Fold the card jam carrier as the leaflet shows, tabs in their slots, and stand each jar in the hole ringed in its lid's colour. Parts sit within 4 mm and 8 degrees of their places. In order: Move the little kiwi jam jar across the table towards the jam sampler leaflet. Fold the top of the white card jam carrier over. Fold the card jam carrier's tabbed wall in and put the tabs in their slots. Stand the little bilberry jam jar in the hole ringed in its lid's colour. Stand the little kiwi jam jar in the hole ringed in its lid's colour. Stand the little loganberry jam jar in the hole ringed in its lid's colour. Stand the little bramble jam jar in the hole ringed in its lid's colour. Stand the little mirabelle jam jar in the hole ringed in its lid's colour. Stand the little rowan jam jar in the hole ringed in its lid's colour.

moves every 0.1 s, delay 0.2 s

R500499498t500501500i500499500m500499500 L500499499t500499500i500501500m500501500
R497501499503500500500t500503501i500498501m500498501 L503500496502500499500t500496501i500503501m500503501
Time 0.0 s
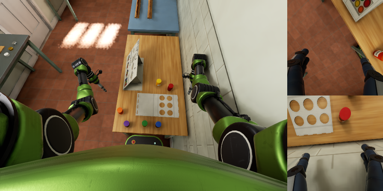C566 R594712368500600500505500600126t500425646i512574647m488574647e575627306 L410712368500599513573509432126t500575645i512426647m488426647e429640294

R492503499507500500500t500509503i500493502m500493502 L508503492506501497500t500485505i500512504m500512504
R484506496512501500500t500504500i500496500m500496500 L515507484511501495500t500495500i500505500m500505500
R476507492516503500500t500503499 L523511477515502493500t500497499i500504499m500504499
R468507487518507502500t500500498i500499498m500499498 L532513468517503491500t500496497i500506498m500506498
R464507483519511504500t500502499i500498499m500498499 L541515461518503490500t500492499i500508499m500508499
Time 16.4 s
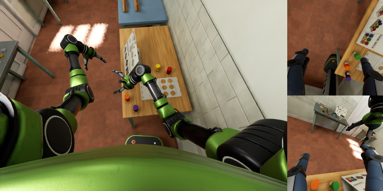C566 R454673352415544529502447585126t500425646i512574647m488574647e543647275 L411680395500600500591500541126t500575646i512426647m488426647e427630307

B500505493
B499509487
B497514481
B496519475
B496523469
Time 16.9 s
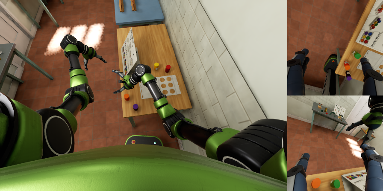C566 R453674351415544528502448585126t500425646i512574647m488574647e540647273 L410680393500600500591500540126t500575646i512426647m488426647e424630305

B496526463
B495530458
B495534453
B495537448
B495540443
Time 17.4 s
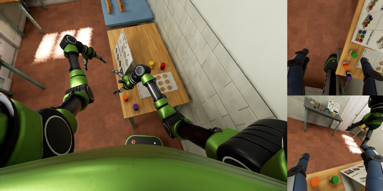C566 R453673351415544529502447585126t500425646i512574647m488574647e542647274 L410680394500600500591500541126t500575646i512426647m488426647e426631306

B494544439
B493547436
B493549432
B494551428
B494554425
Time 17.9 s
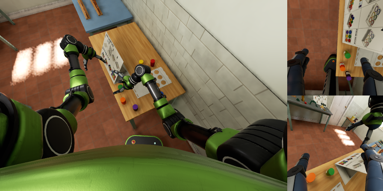C566 R453673351415544529502447585126t500425646i512574647m488574647e541647274 L410680394500600500591500541126t500575646i512426647m488426647e425631306

B493556422
B493558420
B493559418
B493560417
B493560416
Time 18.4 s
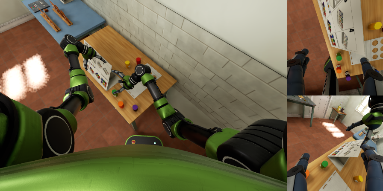C566 R453673351415544529502448585126t500425646i512574647m488574647e542647274 L410680394500600500591500541126t500575646i512426647m488426647e425630306

L501499499 B493561415
B493561414
B493561415
B494561416
B494560417
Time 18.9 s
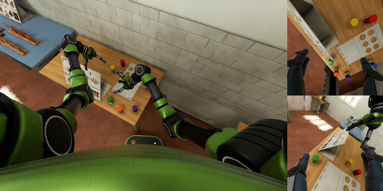C566 R453673351415544529502447585126t500425646i512574647m488574647e540647273 L410680394500600500591500541126t500575646i512426647m488426647e425630309

B493559418
B493557420
B493556422
B493554425
B493551428
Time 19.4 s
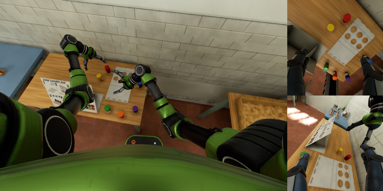C566 R454673351415544529502447585126t500425646i512574647m488574647e542647274 L410680394500600500591500541126t500575646i512426647m488426647e426630306

B494549432
B494547435
B494544439
B495540444
B495537448
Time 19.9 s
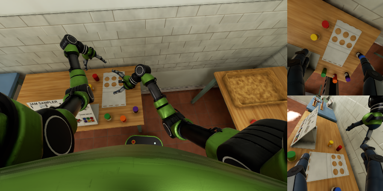C566 R454673351415544529502447585126t500425646i512574647m488574647e542647274 L410680394500600500591500541126t500575646i512426647m488426647e426631306

B495534453
B495530458
B496526463
B496522469
B497518475
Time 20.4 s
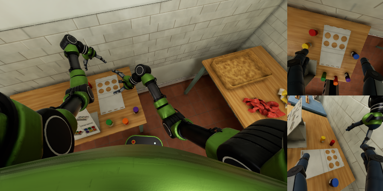C566 R454673351415544529502448585126t500425646i512574647m488574647e542647273 L410680394500600500591500541126t500575646i512426647m488426647e426631307

B498514480
B498510486
B499505492
hold
hold
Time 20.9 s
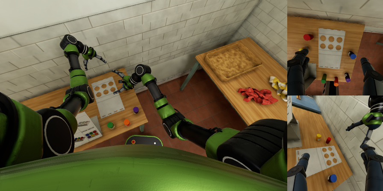C566 R454673351415544529502448585126t500425646i512574647m488574647e543647274 L410680393500600500591500541126t500575646i512426647m488426647e426631306

hold
hold
hold
hold
R501501499 L501501499
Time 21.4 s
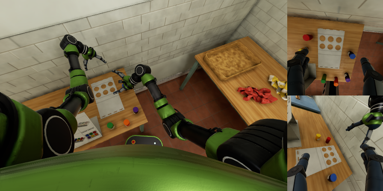C566 R453673351415544529502448585126t500425646i512574647m488574647e542647274 L410680393500600500591500541126t500575646i512426647m488426647e425631305

R502505499e500505502 L502505499e500505502
R502511499e500512502 L502511499e500511502
R502518499e499519502 L502517498e500518502
R501524499e499523502 L501523498e500522502
R501529499e499525501 L501529499e500525501
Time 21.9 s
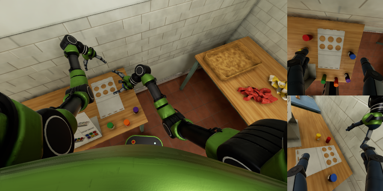C566 R453674351415544529502447585126t500425646i512574647m488574647e542648274 L410680394500600500591500541126t500575646i512426647m488426647e426631306

R501532498e500527501 L501531499e500526501
R501530498e500527501 L501529499e500526502
R501528499e499527501 L501527498e500526502
R501527499e499527502 L501527498e500526502
R501527499e499527502 L501527498e499526502
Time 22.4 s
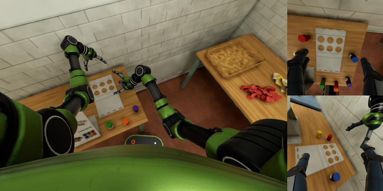C566 R453675351415544529502447585126t500425646i512574647m488574647e542648273 L410681393500600500591500541126t500575646i512426647m488426647e426632305

R501526499e499527502 L501526499e499526502
R501527499e499527502 L501526499e499526502
R501528499e499527502 L501527499e500526502
R501527499e499527501 L501526499e500526502
R501527499e499527501 L501527499e500526502
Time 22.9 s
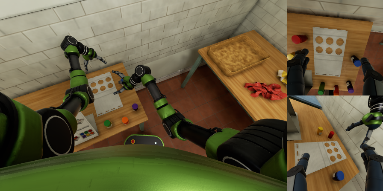C566 R453675351415544529502447585126t500425646i512574647m488574647e542647274 L410682393500600500591500541126t500575646i512426647m488426647e426631305

R501526498e499527501 L501526499e500526502
R501526498e499527501 L501526499e500526502
R501526498e499527501 L501526499e500526502
R501526499e499527502 L501526499e500526502
R501527499e499527502 L501527498e500527502
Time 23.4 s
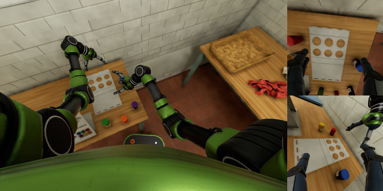C566 R453675351415544529502447585126t500425646i512574647m488574647e542647274 L410682394500600500591500541126t500575646i512426647m488426647e426631306

R501527499e499527502 L501527498e500527501
R501527499e499527502 L501526498e500526501
R501526499e499527502 L501524499e499526502
R501525499e499527502 L501524499e499526502
R501523499e499527502 L501523499e499526502
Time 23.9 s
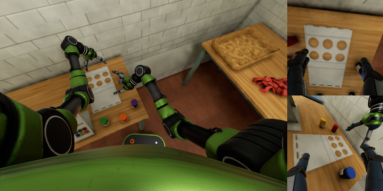C566 R453675351415544529502448585126t500425646i512574647m488574647e542647274 L410682393500600500591500541126t500575646i512426647m488426647e426631305

R501519499e499525502 L501519499e499524502
R501513499e499518502 L501513499e499517502
hold
hold
hold
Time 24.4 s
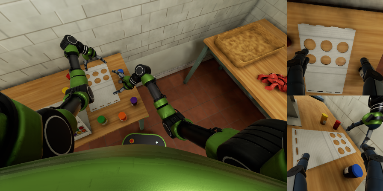C566 R453674351415544529502448585126t500425646i512574647m488574647e542647274 L410680393500600500591500541126t500575646i512426647m488426647e426631306

hold
hold
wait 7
R500501499 L501501499t500499500i500501500m500501500
R498508499 L500508499t500491500i500510500m500509500
R496517499 L500517499t500496501i500503501m500502501
